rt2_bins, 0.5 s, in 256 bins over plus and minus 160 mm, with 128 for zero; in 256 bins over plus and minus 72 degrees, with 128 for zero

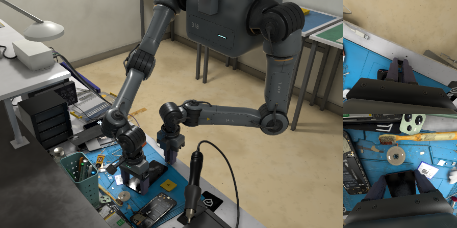R 488 72 17, 0 0 -100, 23 -97 0, 76. L 308 49 20, 0 0 -100, -24 97 0, 15. Base. Camera 946 801 910, -53 -63 -57, -76 64 1

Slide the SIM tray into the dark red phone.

0 128 128 128 128 128 128 66 132 127 127 128 128 138 229 128 128 128
